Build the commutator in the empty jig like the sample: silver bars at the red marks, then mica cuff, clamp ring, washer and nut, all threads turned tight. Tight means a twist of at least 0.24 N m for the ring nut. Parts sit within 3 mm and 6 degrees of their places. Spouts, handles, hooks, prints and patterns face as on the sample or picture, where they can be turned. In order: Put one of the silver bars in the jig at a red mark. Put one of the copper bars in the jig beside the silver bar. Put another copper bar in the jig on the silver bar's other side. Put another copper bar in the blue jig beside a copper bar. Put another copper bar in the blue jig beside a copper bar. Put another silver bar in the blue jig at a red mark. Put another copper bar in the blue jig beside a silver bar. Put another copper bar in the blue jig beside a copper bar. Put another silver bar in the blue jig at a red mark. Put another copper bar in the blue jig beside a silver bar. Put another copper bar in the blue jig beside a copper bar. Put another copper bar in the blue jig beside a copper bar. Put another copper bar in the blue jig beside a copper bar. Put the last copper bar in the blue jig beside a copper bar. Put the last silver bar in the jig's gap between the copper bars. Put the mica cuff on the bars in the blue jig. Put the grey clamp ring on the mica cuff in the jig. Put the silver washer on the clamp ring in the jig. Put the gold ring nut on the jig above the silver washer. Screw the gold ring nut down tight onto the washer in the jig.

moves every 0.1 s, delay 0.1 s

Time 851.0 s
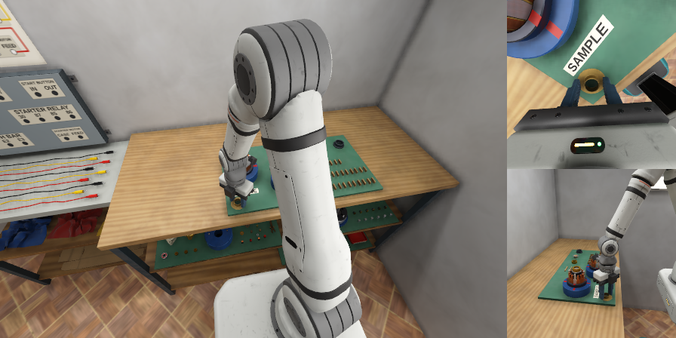C548 R486667360500600500583500445040e508528317

R500500500500500500493
hold
R500500500500500500493
hold
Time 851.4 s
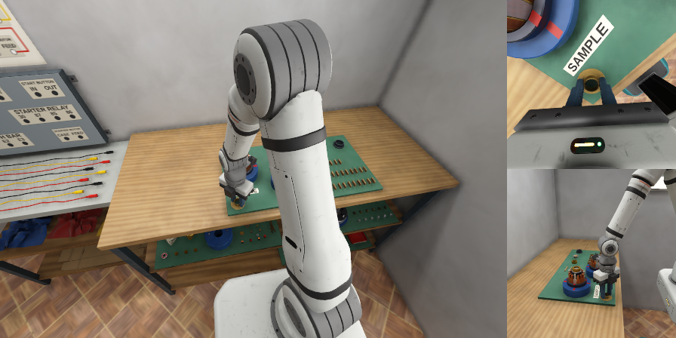C548 R486667360500600500583500445029e508528317

R500499500500500500493
R501495500
R502488501
R506476502
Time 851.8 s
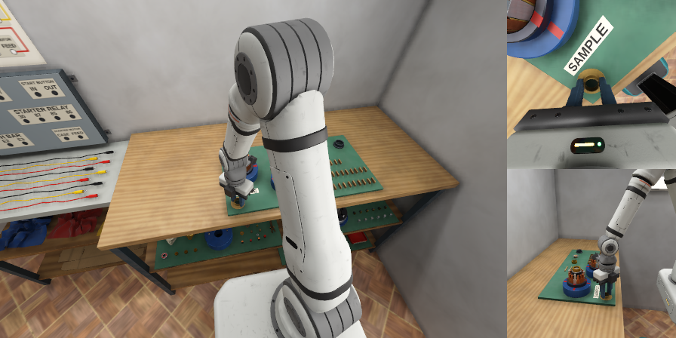C548 R486665360500600500583500445028e509528316

R511466505
R520460510
R529460515
R537465519
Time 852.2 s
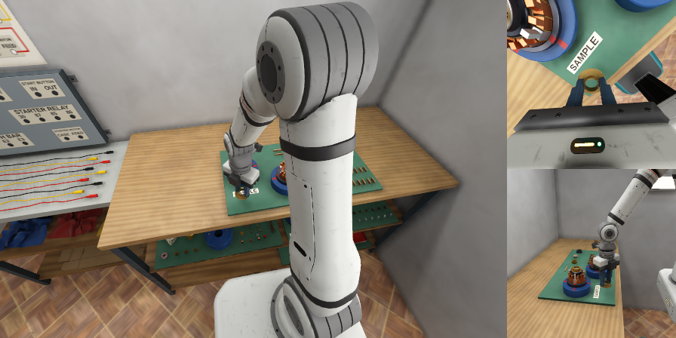C548 R492652363500600500583500445028e515523308

R542471521
R545477523501500500500
R547482524
R548487524
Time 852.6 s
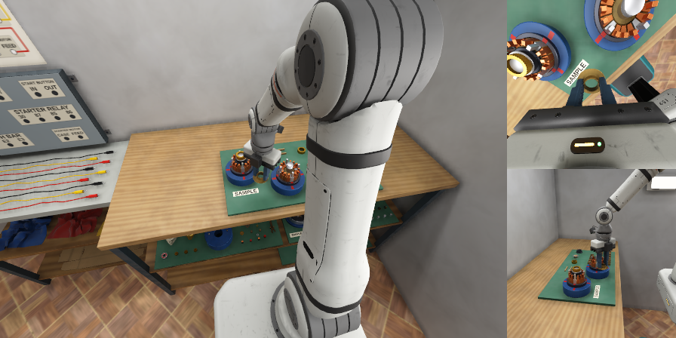C548 R510640372499600500583501445028e524520303

R548491524
R544495523
R538497520
R527500514
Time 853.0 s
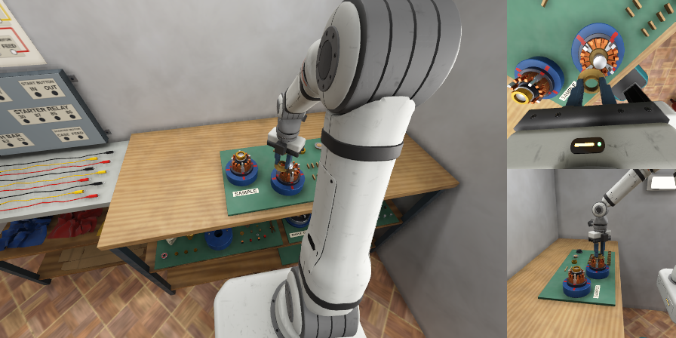C548 R528637381499600500583501444028e530521306

R517501509
R508501504
hold
hold
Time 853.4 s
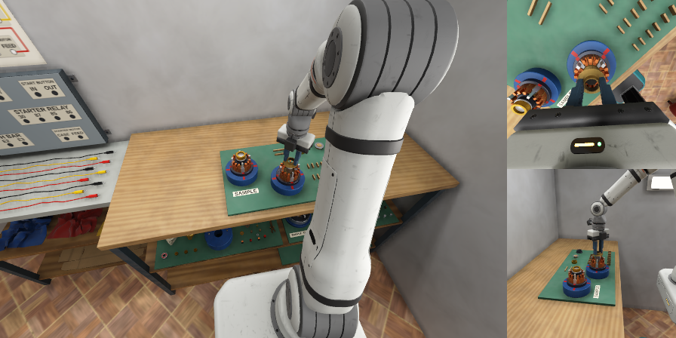C548 R535637384500600500583500445028e532522309

hold
R500500500
R500501500
R500502500
R500504500
R500505500
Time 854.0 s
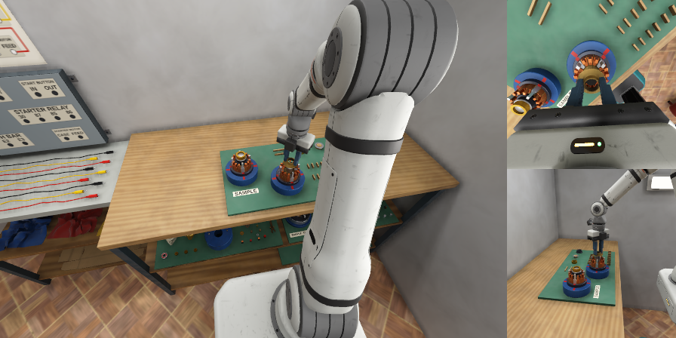C548 R535637384500600501583500445028e532522310

R500506500
R500506500
R500506500
R500505500
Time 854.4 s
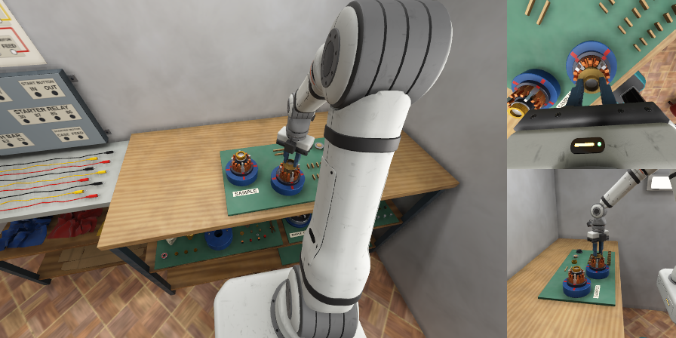C548 R535640384500600501583500445028e532523311

R500505500
R500505500
R500506500
R500506500
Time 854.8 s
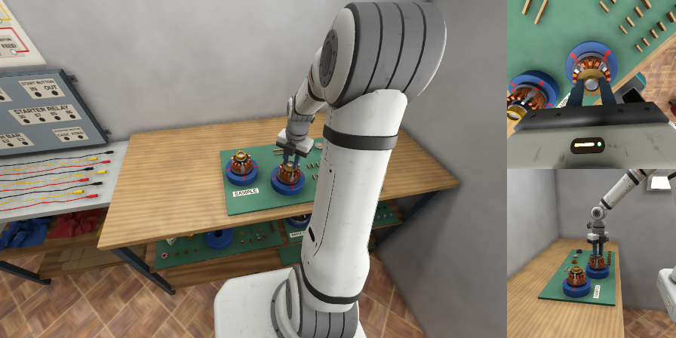C548 R535642384500600501583500445028e533523312

R500505500
R500505500
R500505500
R500506500
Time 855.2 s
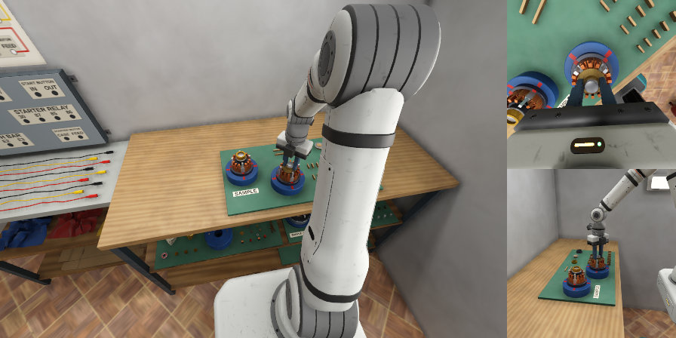C548 R535644384500600501583500445028e533524314

R500506500
R500505500
R500504500
R500503500
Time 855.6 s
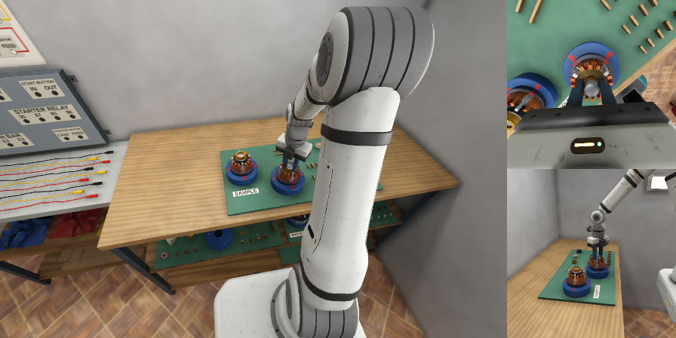C548 R535647384500600501583500445028e533525315

hold
hold
R500500500
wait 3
R500500500500500500510
R500500500500500500505
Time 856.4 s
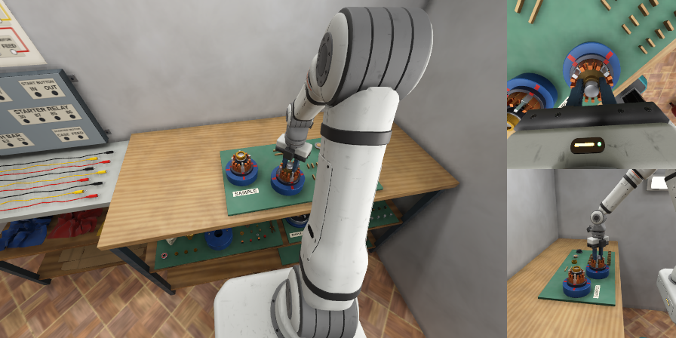C548 R535647384500600501583500445028e533525316

hold
hold
R500499500
R500495500
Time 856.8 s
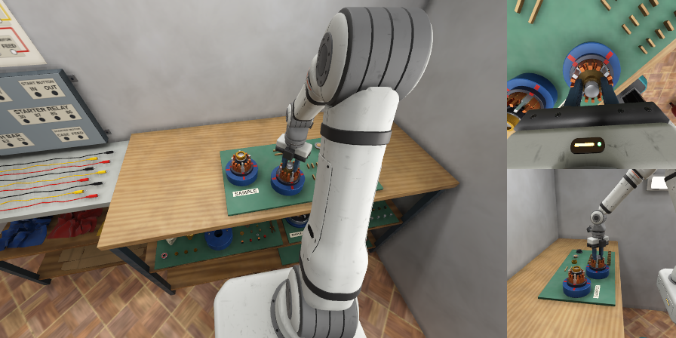C548 R535647384500600501583500445033e533525316

R500489499
R500476499
R501464501
R506456506
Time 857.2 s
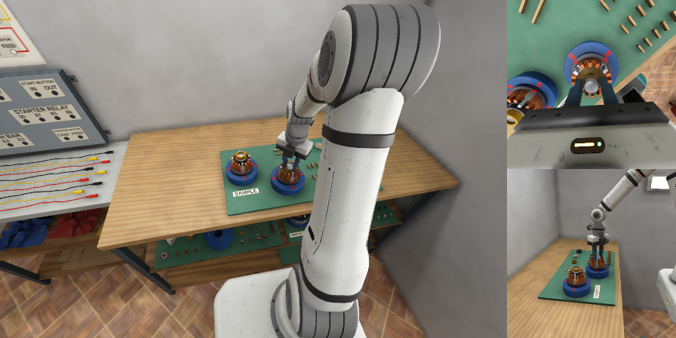C548 R535643384500600501583500445033e532523312

R514456512
R527468523
R539484532
R545497537
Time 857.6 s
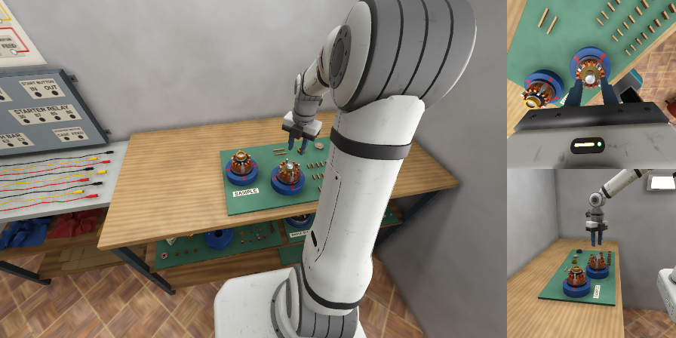C548 R540626389500600501583501445033e534521308

R546502538
R545505537
R545508538
R545511538
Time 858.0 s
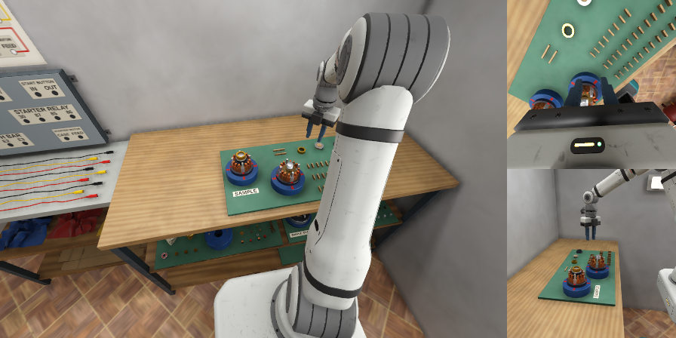C548 R559626404500600500583500445033e541528321

R545512538
R544514537500501500500
R543517536
R543521535
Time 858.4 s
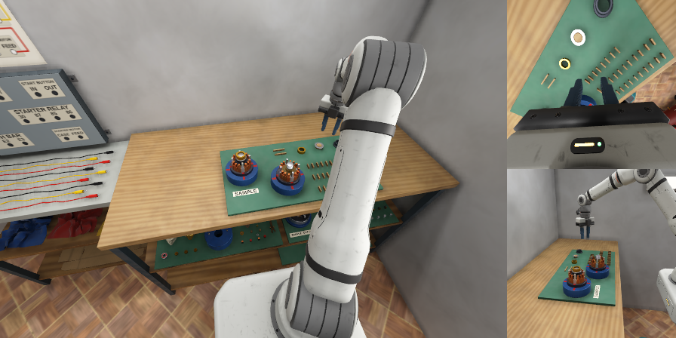C548 R575630417500600500583500444033e551540336

R541524534
R539530533
R535536530
R527539523
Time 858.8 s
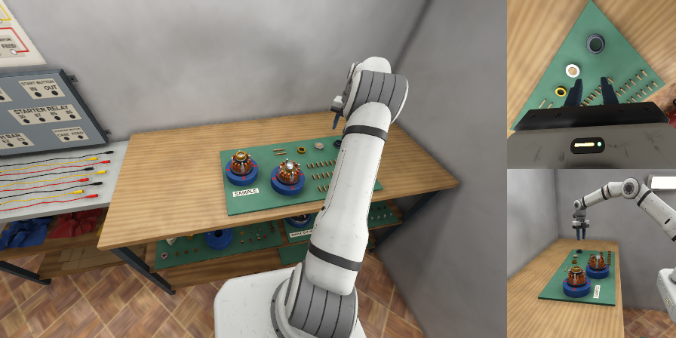C548 R594640433499600500583500444033e561558349

R518539516
R510530508
R504521503
R501509501
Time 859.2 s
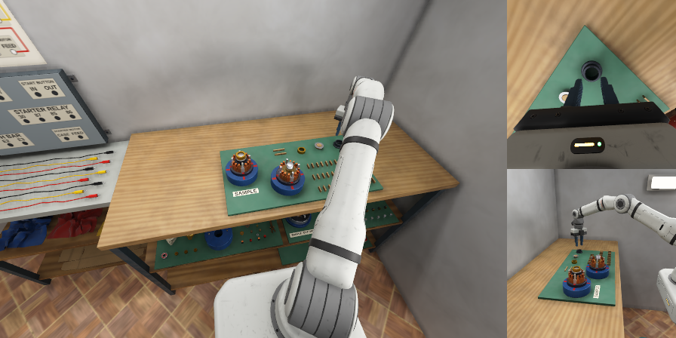C548 R603655440499600499583500444033e567575357

R499503500
hold
hold
hold
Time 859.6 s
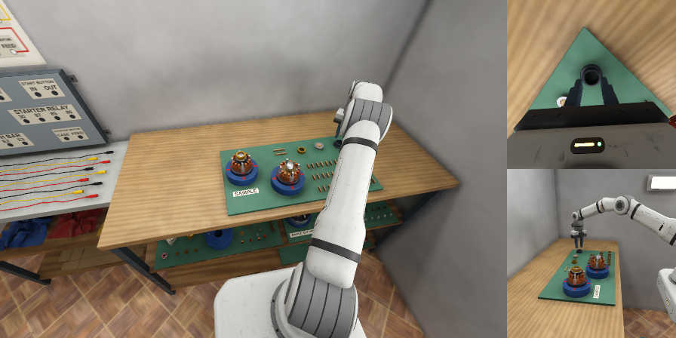C548 R603658440500600500583500444033e567576357

hold
R500501500500500500518
R500502499
R500504499
R500505499
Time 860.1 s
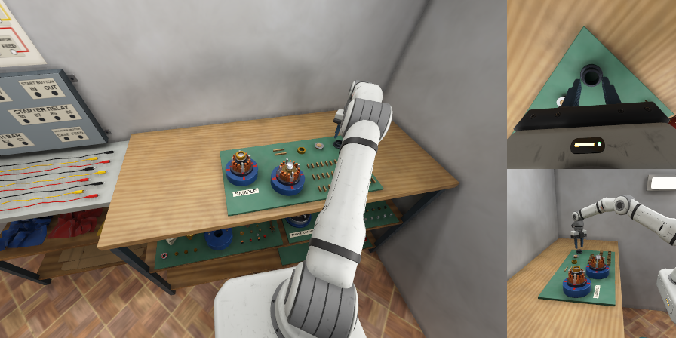C548 R603659440500600500583500444043e567576357

R500506500
R500507500
R500507500
R500508500
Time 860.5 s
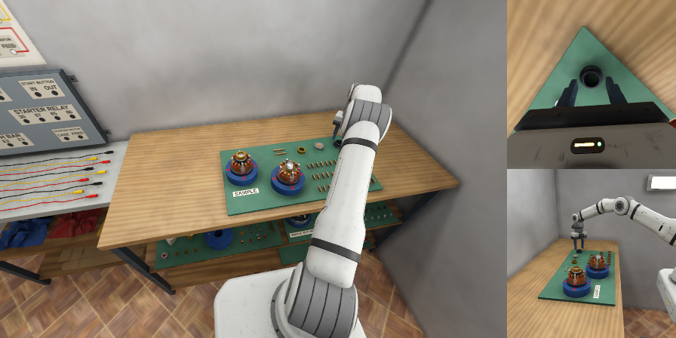C548 R603661440500600500583500444051e567576358

R500507500
R500506499
hold
hold
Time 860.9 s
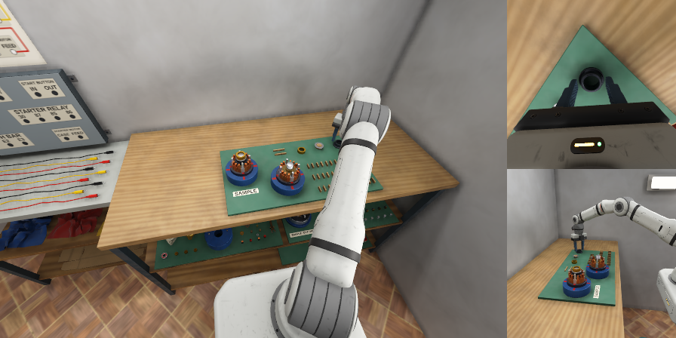C548 R603664440500600500583500444051e568577358

hold
R500500500500500500460
R500500500500500500460
R500500500500500500460
R499499500500500500460
R500499500500500500460
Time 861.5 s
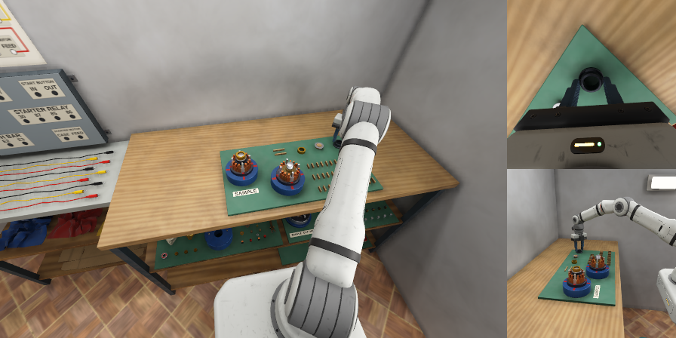C548 R603664440500600500583500444043e568578358

hold
R500496500
R499491499
R494481495
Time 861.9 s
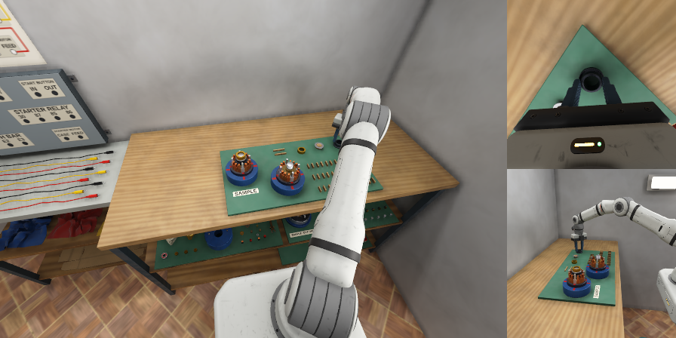C548 R603664440500600500583500444039e568577358

R488471490
R479463482
R470463474
R462468468
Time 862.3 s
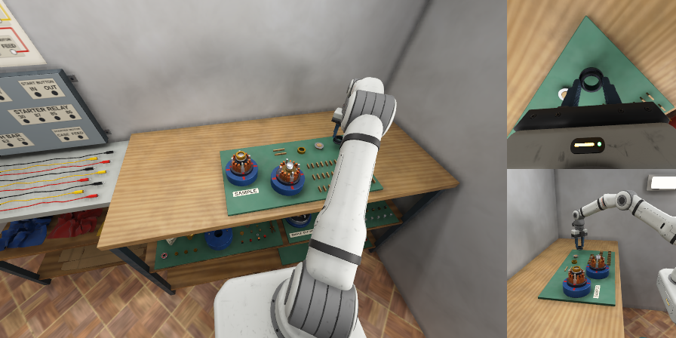C548 R598654436500600500583500444039e564567354

R458473465
R456478463500500500500
R456482462
R455485462
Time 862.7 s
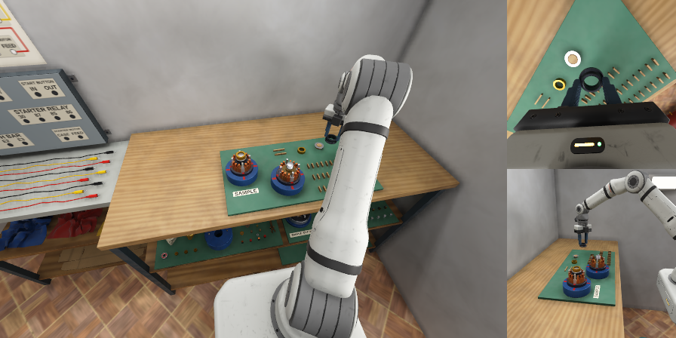C548 R582642423500600501583500444039e554546341

R455487462
R454489462
R454491462
R454493462
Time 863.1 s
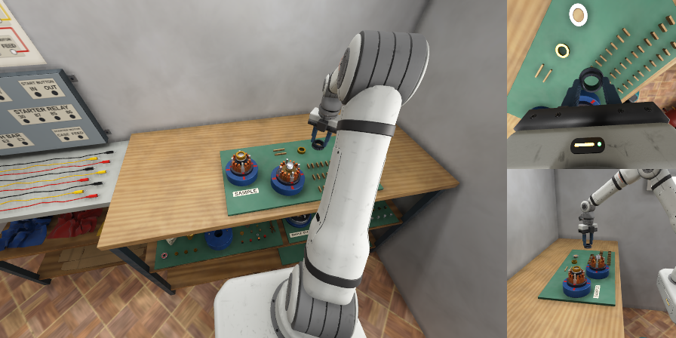C548 R563637407500600501583500444039e544533328

R454494461
R456494463
R461496467
R470498475
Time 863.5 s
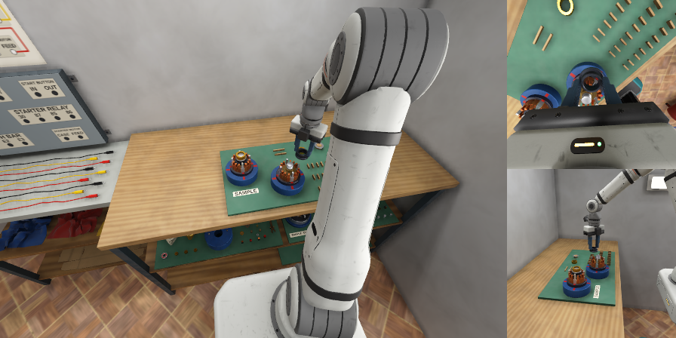C548 R545635392500600501583500444039e536524314

R480500483
R489501491
hold
R499500500
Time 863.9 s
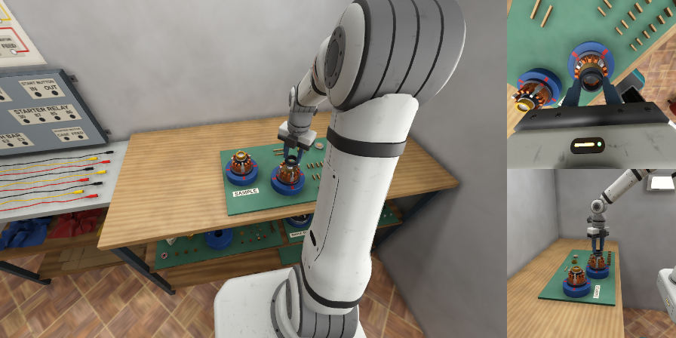C548 R535634385500600501583500444039e533522308

hold
hold
R500500500
R500501500
R500502500
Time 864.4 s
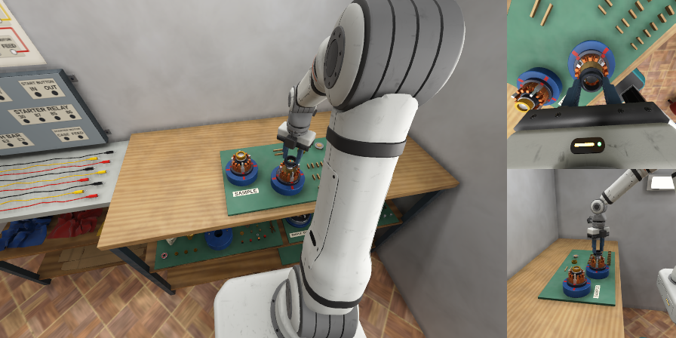C548 R535635384500600501583500444039e532522308

R500504500
R500505500
R500506500
R500505500
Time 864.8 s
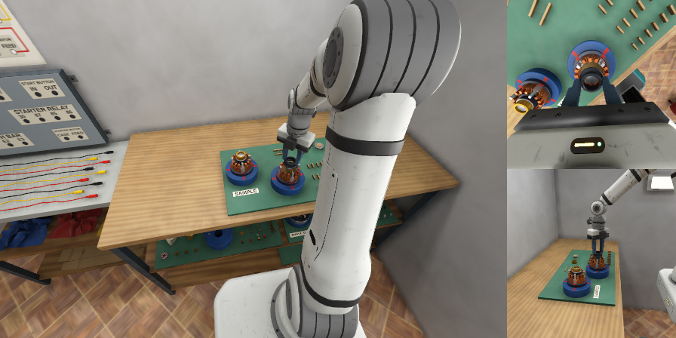C548 R535636384500600500583500444039e532522309

R500505500
R500505500
R500505499
R500505499
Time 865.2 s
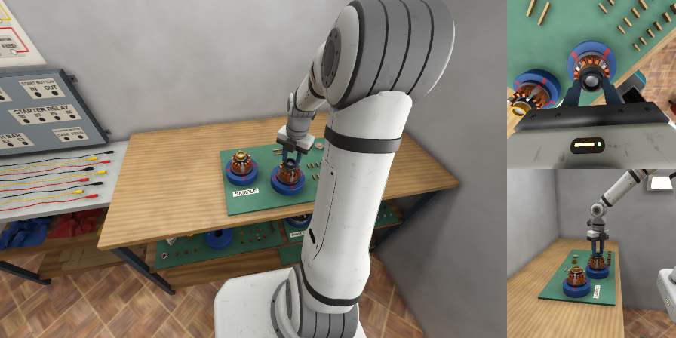C548 R535639384500600501583501444039e532523310

R500505500
R500505500
R500504500
R500504500
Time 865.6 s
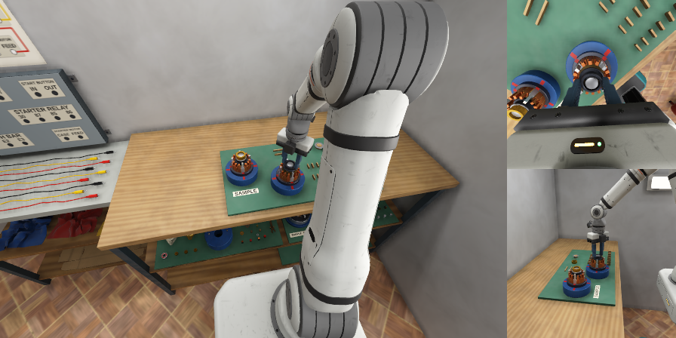C548 R535641384500600500583500444039e532523312

R500505500
R500505500
R500505500
R500504500
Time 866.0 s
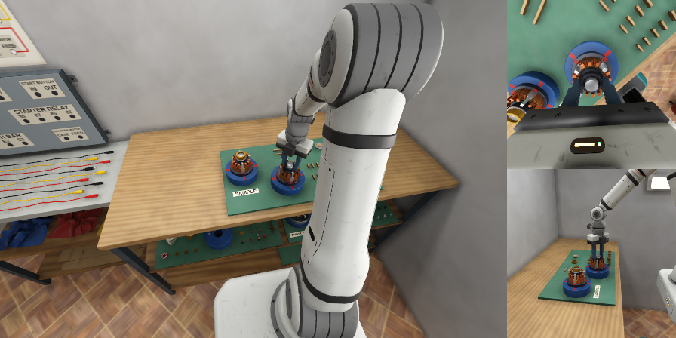C548 R535643384500600500583500444039e533524313

R500504500
R500500500
hold
hold
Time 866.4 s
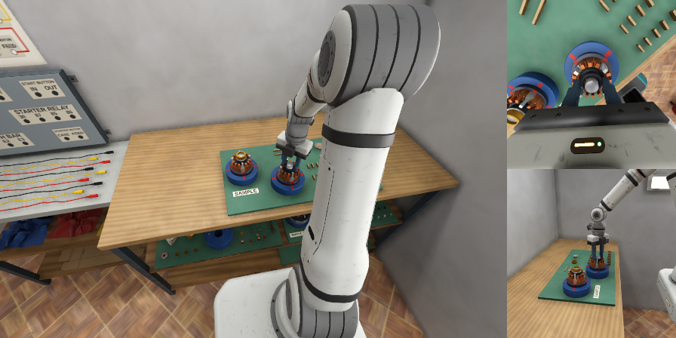C548 R535644384500600501583500444039e533524314

hold
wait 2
R500500500500500500514
hold
hold
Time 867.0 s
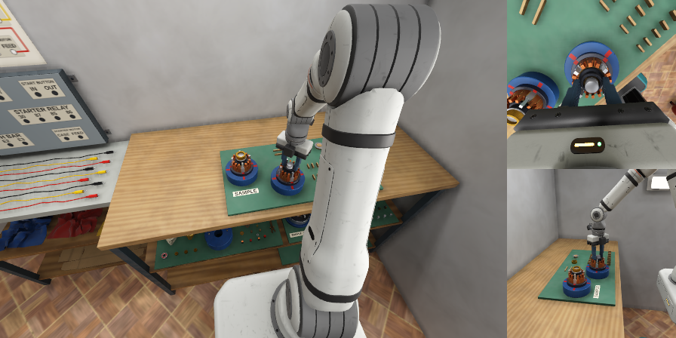C548 R535644384500600501583501444044e533524314

hold
R500499500
R500494500
R500486500
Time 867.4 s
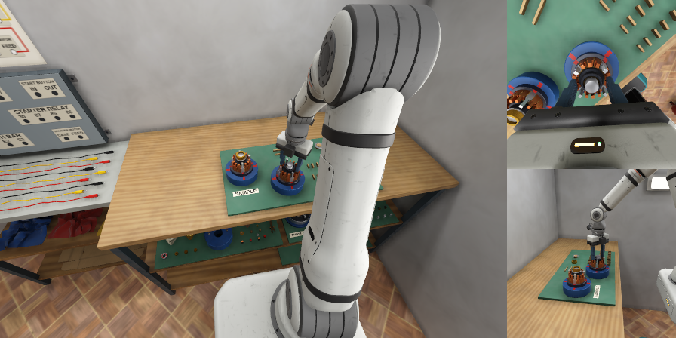C548 R535644384500600501583500444053e533524314

R501472500
R504464503
R516477519
R529498536
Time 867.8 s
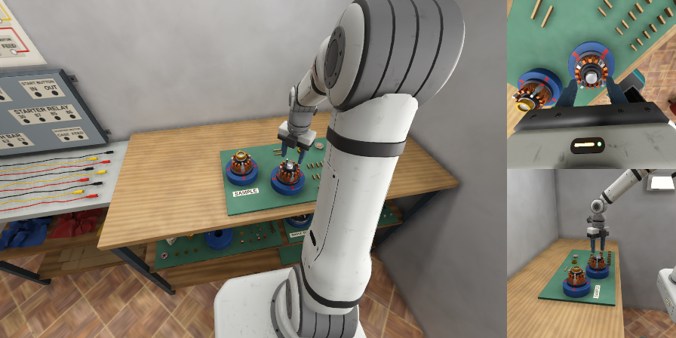C548 R536632386500600501583501444053e533522308

R537515546
R538519546
R538521544
R537524545
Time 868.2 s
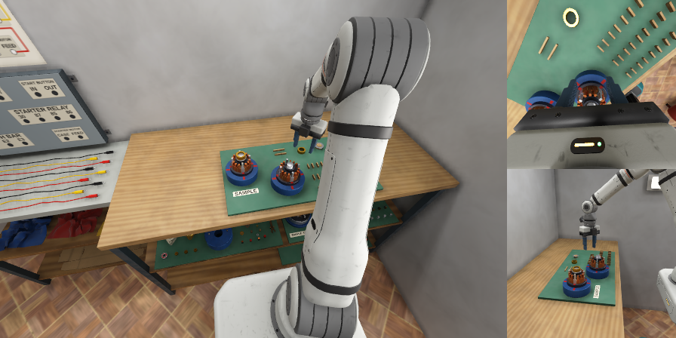C548 R548637401500600500583500444053e538528322

R537526545500501499500
R536526544
R536527543
R535528542
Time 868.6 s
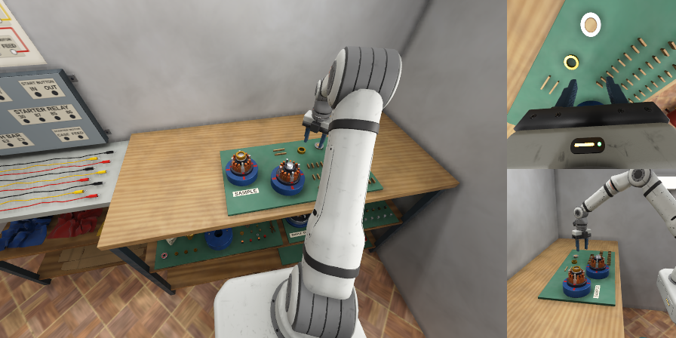C548 R565648421500600500582500443053e546542339

R532528538501500500500
R526526532
R517521521
R508516511
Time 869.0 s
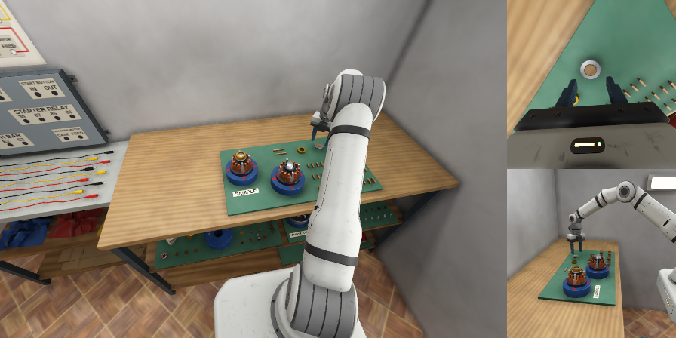C548 R578659435500600500582500443053e553559352

R502508503
R501503501
hold
hold
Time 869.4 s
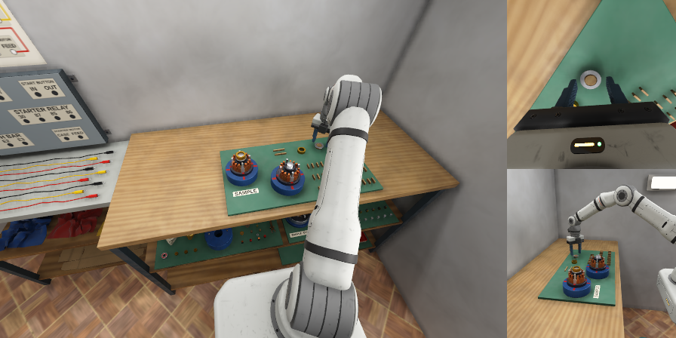C548 R579662436500600500582500443053e555564355

R499501500
R498502500
R498505500
R499506500
R500506499
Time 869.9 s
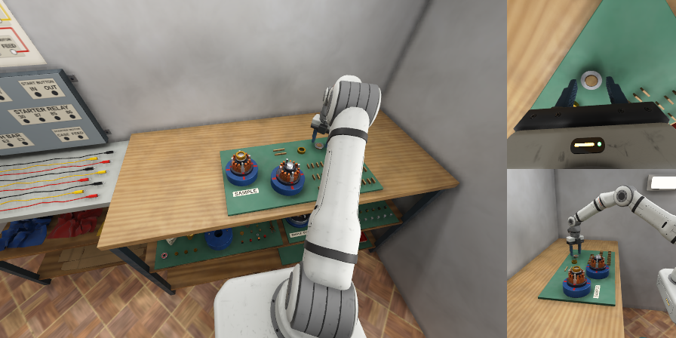C548 R578663437500600500582500443053e555564355

R500504500
R500502500
R500501500
hold
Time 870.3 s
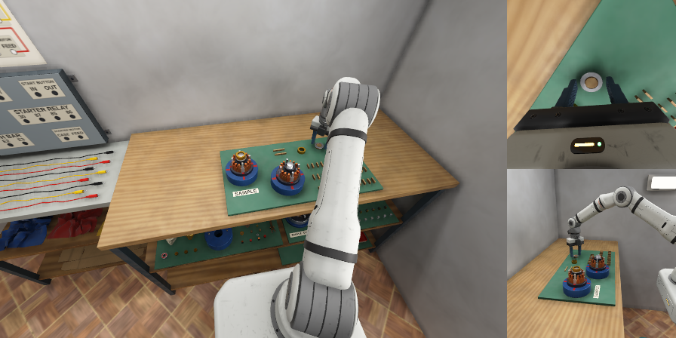C548 R578665436500600500582500443053e555565356

hold
R500499500500499500460
R500499500500499500460
R500500500500500500460
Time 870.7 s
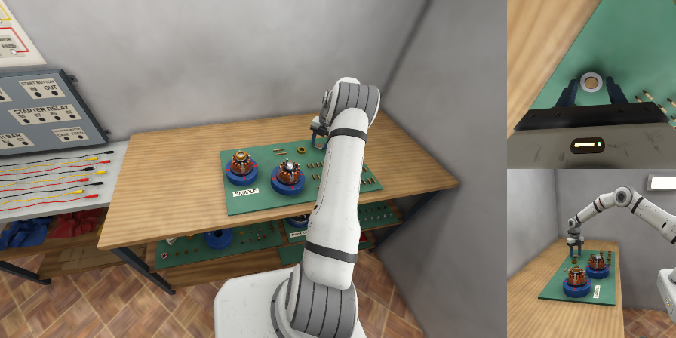C548 R578665436500600500582500443053e555565356

R500500500500500500460
R500500500500500500490
R500500500500500500490
R500499500500500500490
R500495500
R499487499
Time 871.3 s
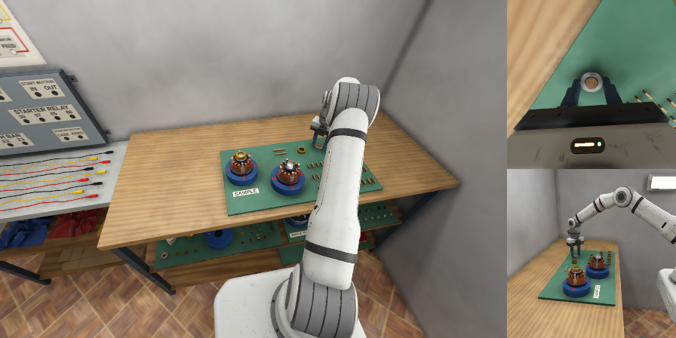C548 R578665436500600500583500444041e555565356

R497475495
R492466490
R484464480
R475466470
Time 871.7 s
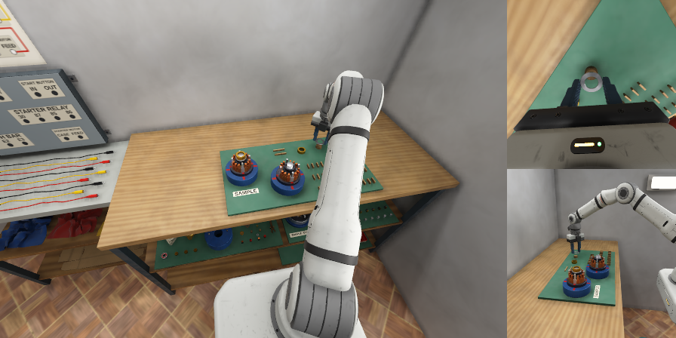C548 R577656435500600500583500444041e553559352

R470471462
R468476459
R466483458
R465486458
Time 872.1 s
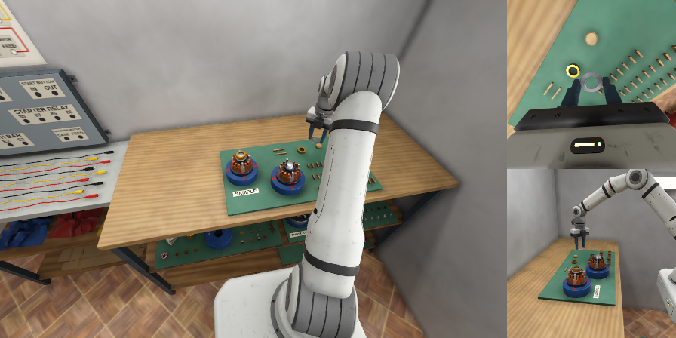C548 R566644421500600501583500444041e547543340

R465489457
R465491457500500500500
R465494456
R465495457
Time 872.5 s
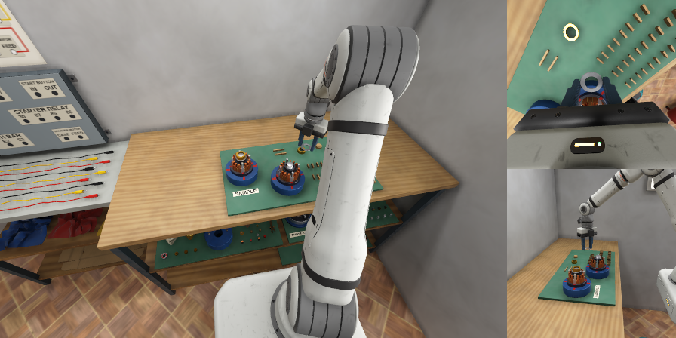C548 R551639404501600501583500444041e539531325

R469497460
R473498466
R480500476
R487501485
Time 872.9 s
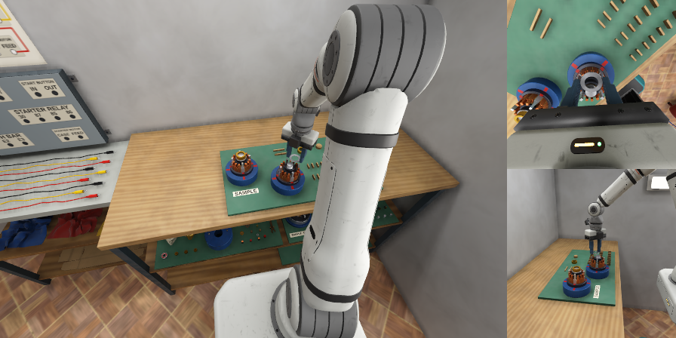C548 R538638388501600501583500444041e534523313

R495501493
hold
R500500500
hold
